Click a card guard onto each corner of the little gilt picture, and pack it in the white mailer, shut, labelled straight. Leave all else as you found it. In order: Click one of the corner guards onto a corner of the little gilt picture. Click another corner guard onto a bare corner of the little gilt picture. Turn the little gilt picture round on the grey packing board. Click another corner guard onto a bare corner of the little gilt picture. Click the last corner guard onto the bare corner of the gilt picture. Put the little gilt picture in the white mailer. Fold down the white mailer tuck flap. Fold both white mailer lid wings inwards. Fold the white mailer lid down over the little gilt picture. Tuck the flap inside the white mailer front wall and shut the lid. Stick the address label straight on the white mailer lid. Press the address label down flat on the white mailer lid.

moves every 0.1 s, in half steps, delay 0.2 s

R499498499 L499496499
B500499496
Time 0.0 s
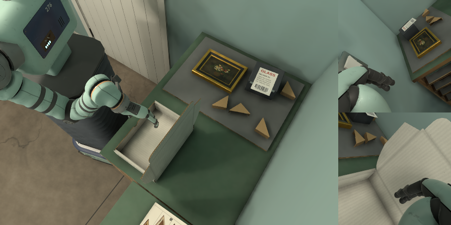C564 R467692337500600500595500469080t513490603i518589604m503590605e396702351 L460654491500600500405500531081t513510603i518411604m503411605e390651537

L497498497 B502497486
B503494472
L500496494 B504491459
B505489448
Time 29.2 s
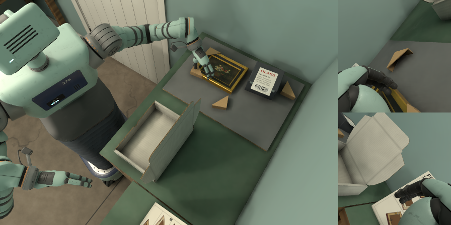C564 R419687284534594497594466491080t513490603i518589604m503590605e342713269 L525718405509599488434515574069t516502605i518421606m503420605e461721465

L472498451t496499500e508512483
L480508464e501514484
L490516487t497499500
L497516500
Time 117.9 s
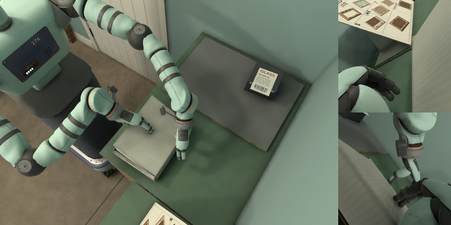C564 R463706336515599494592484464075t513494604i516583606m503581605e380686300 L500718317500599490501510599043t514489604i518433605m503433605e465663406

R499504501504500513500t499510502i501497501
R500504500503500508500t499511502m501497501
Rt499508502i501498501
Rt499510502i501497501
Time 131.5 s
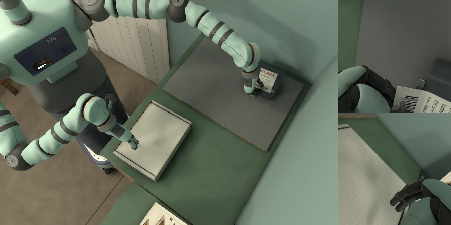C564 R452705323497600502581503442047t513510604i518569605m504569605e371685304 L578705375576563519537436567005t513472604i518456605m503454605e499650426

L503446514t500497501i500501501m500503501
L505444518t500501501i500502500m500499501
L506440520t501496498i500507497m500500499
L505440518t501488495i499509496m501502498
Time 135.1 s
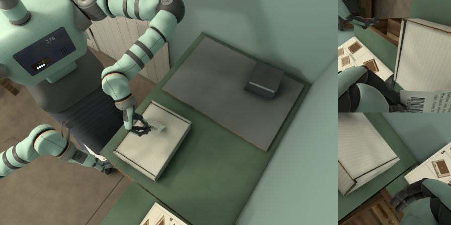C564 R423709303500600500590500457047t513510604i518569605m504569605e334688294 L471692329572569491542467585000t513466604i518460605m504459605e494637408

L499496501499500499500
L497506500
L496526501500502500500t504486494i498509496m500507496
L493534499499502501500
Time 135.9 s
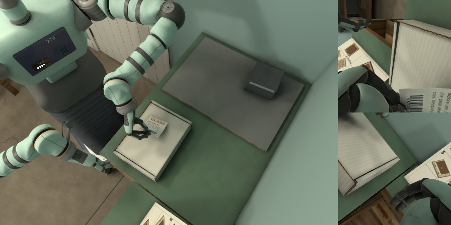C564 R424709303500600500590500457047t513510604i518569605m504569605e334688294 L470701327572569490543468585000t513466604i517459605m504459605e493643405

L490528487
L491530492
L494530494
L496524499
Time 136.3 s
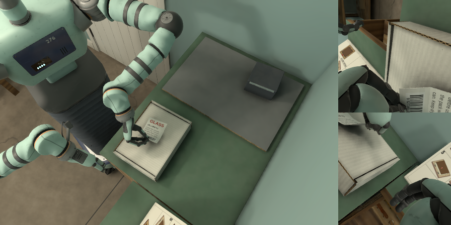C564 R423709303500600500590500457047t513510604i518569605m504569605e334688294 L468708324572569490542468585000t513466604i517459605m504459605e492648401

hold
hold
hold
L504482507
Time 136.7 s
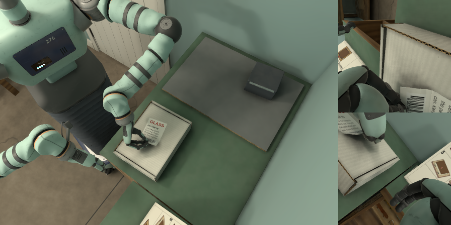C564 R423709303501600500590500457047t513510604i518569605m504569605e334688294 L467711323572569490543468584000t513466604i517459605m504459605e491651400

L509468511
L510460515
L509460517
L510464518
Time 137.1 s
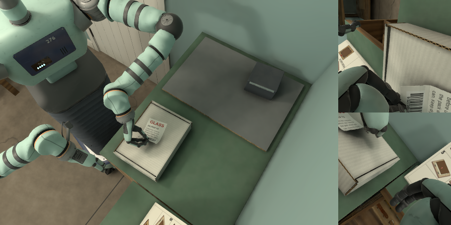C564 R423709303500600500590500457047t513510604i518569605m504569605e334688294 L468706325572569490543468585000t513466604i517459605m504460604e492647403

L512468520
L512472520
L512474520
L510474521
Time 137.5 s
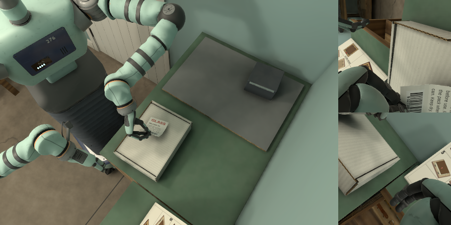C564 R424709303500600500590500457047t513510604i518569605m504569605e334688294 L471699329572569490543468585000t513466604i517459605m504460604e494643408

L509474520
L506472514
L503472506
L493478490
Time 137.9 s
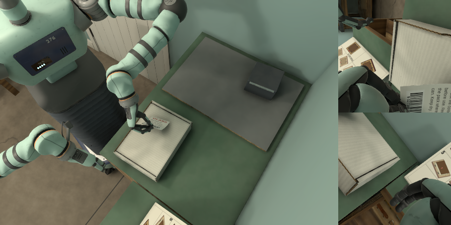C564 R423709303500600500590500457047t513510604i518569605m504569605e334688294 L473694333572569490543468585000t513466604i517459605m504460604e495639413

L484486479
L487492485
hold
hold
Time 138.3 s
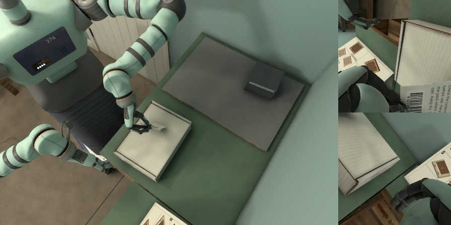C564 R423709303500600500590500457047t513510604i518569605m504569605e334688294 L471691329572569490543468585000t513466604i517459605m504460604e494637410

Lt503487495i500511495
hold
L499498501
L500500500t501487495i495509496m500501500
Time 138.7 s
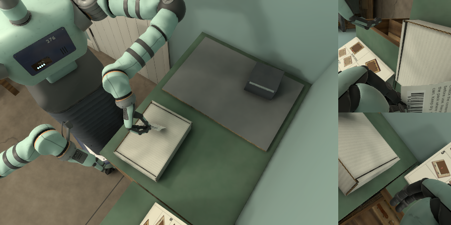C564 R424709303500600500590500457047t513510604i518569605m504569605e334688294 L471691330572569490543468585000t515465604i522460605m504463603e494637409

L501500501
Lt501488495
hold
hold
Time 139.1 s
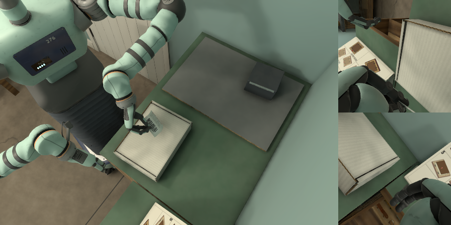C564 R423709303500600500590500457047t513510604i518569605m504569605e334688294 L472691329572569490543468585000t513462603i521460605m504463603e494638410

L496514501
L494530500
L494532497e496516485
L494528494500498500500e496514485
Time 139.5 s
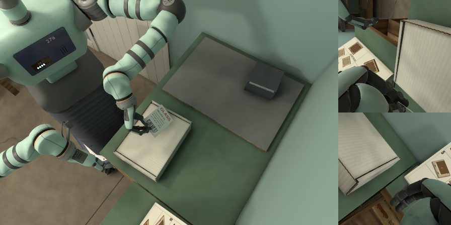C564 R423709303500600500590500457047t513510604i518569605m504569605e334688294 L471695329572569490543468585000t513462603i520460605m504463603e494640409

L490524490
L488522486500500500500
L490522487
L491524489
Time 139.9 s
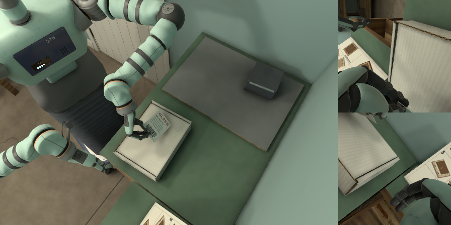C564 R423709303500600500590500457047t513510604i518569605m504569605e334688294 L470701327572569491542467585000t513462603i520460605m504463603e493643405

L491526492
L493526493
L494526494
L494524497
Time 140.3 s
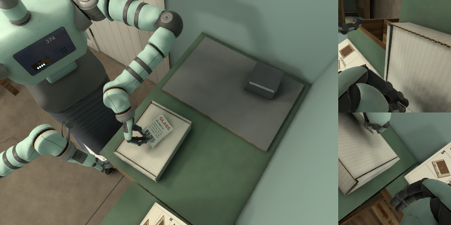C564 R423709303500600500590500457047t513510604i518569605m504569605e334688294 L468708324572569491542467585000t513462603i520460605m504463603e492648401

L497512500
hold
hold
hold
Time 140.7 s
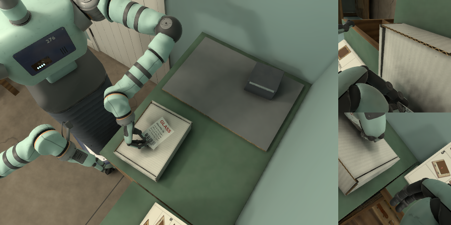C564 R423709303500600500590500457047t513510604i518569605m504569605e334688294 L468711323572569491542467585000t513462603i520460605m504463603e491650400

L499498501
L500498503496502504500t501492497i496506497m500498500
L502498507489504511500t500506501i498495501m499491502
L502500510479504519500t500523502i499479501m499475503
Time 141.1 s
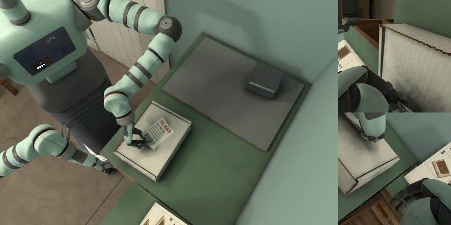C564 R423709303500600500590500457047t513510604i518569605m504569605e334688294 L468711323571569489543469585000t513462603i520459605m504462603e492651401

L503504511471506525500t501527502i500475500m500472503
L506504511465506527500t500525501i500478499m500481501
L507504510464506526500t500513500i499481497m500489499
L506506508468508522500i498487497
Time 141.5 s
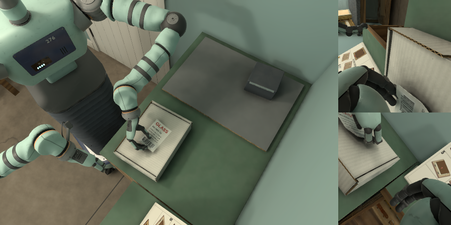C564 R423709303501600500590500457047t513510604i518569605m504569605e334688294 L468713325557577472549495587037t513486605i519436606m503436606e496657414

L506508508473508516500t500501500i498491498
L504508507480506512500m501498500
L501508504486502509500t503501500i499498500m501498501
R500498500 L501508501490500507500t504502500i499500500
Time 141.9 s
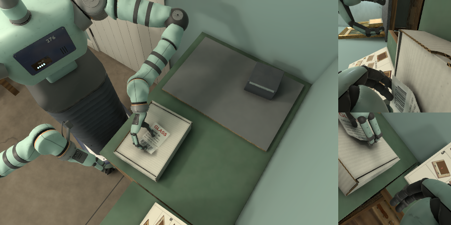C564 R423709303501600500590499457047t513510604i518569605m504569605e334688294 L469714326546576453553519583048t510489604i518425603m502432605e497666427

L500508497t506503500i499502501
L500508494i499503501m502498501
L498508493t508503501i499504501
L498508493501500501500t509502501i498505501m502497501
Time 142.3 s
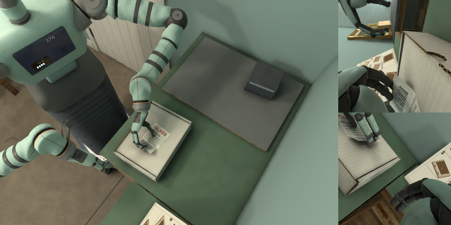C564 R423709303501600500590499457047t513510604i518569605m504569605e334688294 L469714326544575450552524582049t508490604i518425604m503432605e497668429

L497508492506500500500t511501501i498506501m501496501
L498508490507500498500t512500501i498506501m501495501
L498506490504500499500t513499501i499507500m501494501
L498500493504500499500t508495501i500503500m500501500
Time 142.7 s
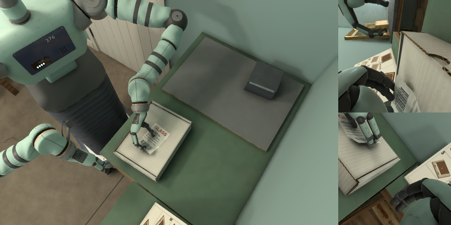C564 R423709303500600500590500457047t513510604i518569605m504569605e334688294 L468714325545576453553520583051t508494604i517427606m504433605e497667426

L500492497508500497500t505488500i500505500m500504499
L503490506511500494500t504481499i500509500m499507499e505466486
L509494517511500494500t501484498i500509499m500506499
L509504520508500494500t499506500i500501499m500495500
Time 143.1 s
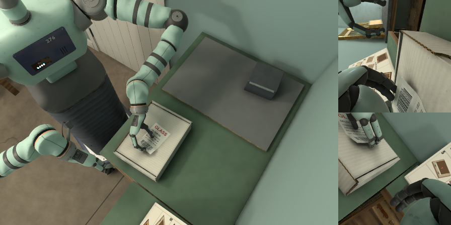C564 R424709303500600500590500457047t513510604i518569605m504569605e334688294 L468713324548577457554513583039t513485604i517430606m504435605e498662423

L504512513m500493501
L500512506503500500500i501497500m500492501
L499506501506500497500t501507501m500494501
L503498503t504507501m500496501
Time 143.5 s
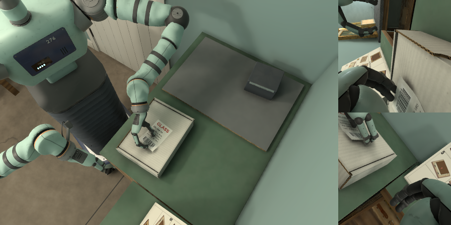C564 R423709303501600500590499457047t513510604i518569605m504569605e334688294 L470715327550577461554508584042t510485604i518430605m504432605e498661423

L509488511501500501500t504506500m500499500
L510490518497500503500m500502500
L512506520t501501500
L507512515t499498500i499502500
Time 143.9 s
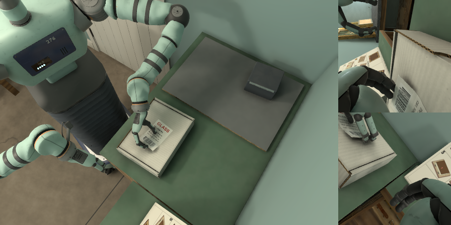C564 R424709303500600500590500457047t513510604i518569605m504569605e334688294 L471714329550577461554507584051t514493604i518429605m503429605e499659425

L503508508504500499500m500503500
L503500506504500499500t503497501i500503501
L509488511500500500500
L512490520497500503500t503498500i500505500m501505499
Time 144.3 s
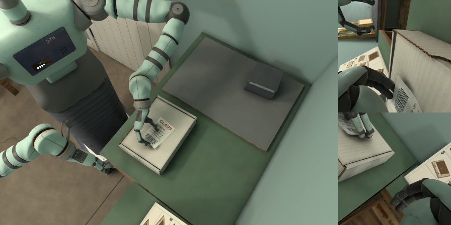C564 R423709303501600500590500457047t513510604i518569605m504569605e334688294 L472715331551577462554506584050t511492604i517428605m503429606e499659427

L512506522t501499500
L507512518
L503508508503498497500t501500500
L501492501506500497500t503500500
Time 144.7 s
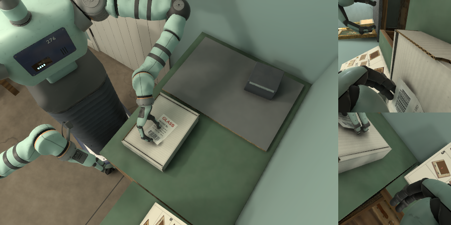C564 R423709303501600500590499457047t513510604i518569605m504569605e334688294 L474715335550577461554507584046t510490604i517432606m503431605e499659432

L503470500
L500452500
L499446501
L497458500i500498500m500499500
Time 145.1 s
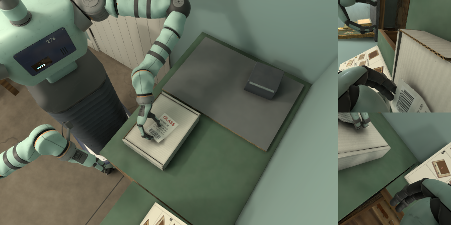C564 R424709303500600500590500457047t513510604i518569605m504569605e334688294 L475710335551578463554504584044t513490604i518435605m504433605e500654431

L496478499i500497500m500498501
L497492500i500496500
Li500496500
Li500496500
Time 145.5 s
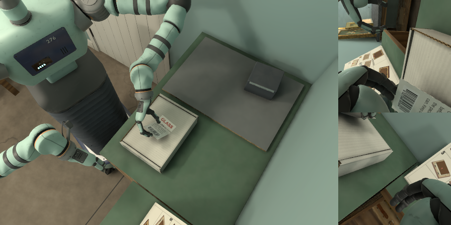C564 R424709303500600500590500457047t513510604i518569605m504569605e334688294 L475704335551577463554504584045t513490604i518434605m504432605e500650432

L497496500506502497500t500494500i500499500m500506500e498486487
L497494497520504494500t500489500m500511500e497464469
L497492494528508491500t500495500i500504500m500501499
L494492492531510491500t499500500i500502500m500502500
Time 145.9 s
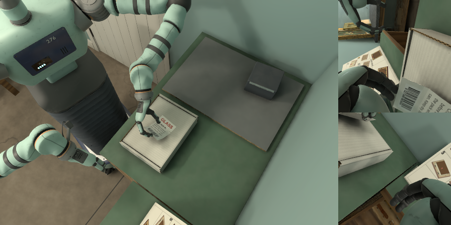C564 R424709303500600500590500457047t513510604i518569605m504569605e334688294 L475704334552579467555498583039t513486604i518431605m504437606e499646429

L496492490531508491500t500497500i500507500m500504500
L496494493530508490500i500505500m500505500
L494494494530508490500t500496500i500505500m500504500
L494494492532508490500t500497500i500505500
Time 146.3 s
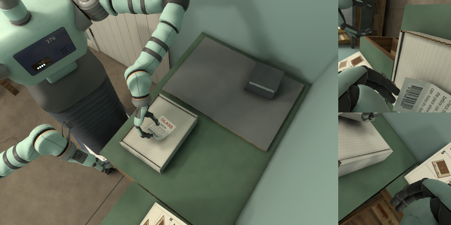C564 R424709303500600500590500457047t513510604i518569605m504569605e334688294 L474703333556581482560475576030t513482605i518437605m504441605e497637418

L494496492532508490500t500496499m500502499
L494498494531508491500t500499500i500502500m499500500
L497496497531508491500t500497499i500502499m500501499
L497496497530510490500t500501500i500501500m500499500
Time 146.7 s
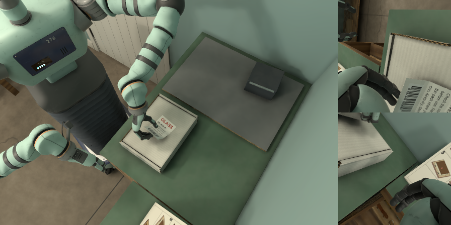C564 R424709303500600500590500457047t513510604i518569605m504569605e334688294 L474703331562579498562453563023t513478604i518442605m504443605e492632407

L497496497530510490500e469486448
L497496497530508490500
L497494497527500495500
L497496497520488505500
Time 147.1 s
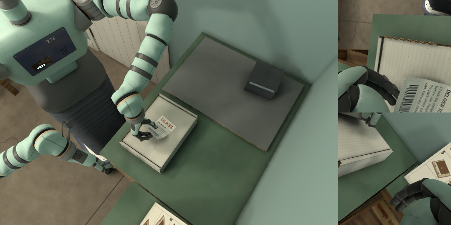C564 R424709303500600500590500457047t513510604i518569605m504569605e334688294 L474703331568573511562436545024t513479604i518443605m504442605e486628397

L501498499516478510500
L503498500516476512500
L503496500516476512500
L500496500514476511500
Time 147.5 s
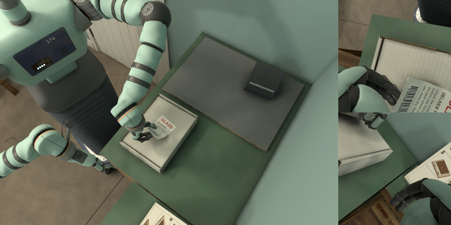C564 R424709303500600500590500457047t513510604i518569605m504569605e334688294 L474703330560574530560433544024t513479604i518443605m504442605e482629391

L500498500514476511500
L503498500516476512500
L503498500516476512500
L503498500514476511500
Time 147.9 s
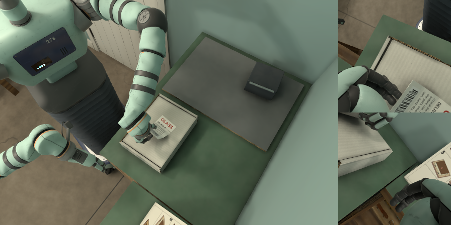C564 R423709303500600500590500457047t513510604i518569605m504569605e334688294 L474703330546574549558433546024t513479604i518443605m504442605e479632386

L501498501510482510500
L500498503504492504500
hold
hold
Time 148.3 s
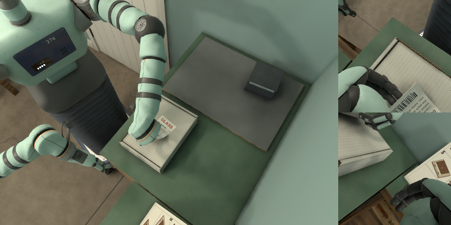C564 R424709303500600500590500457047t513510604i518569605m504569605e334688294 L474703330534572560556433549024t513479604i518443605m504442605e478634384

hold
hold
hold
L501498504
hold
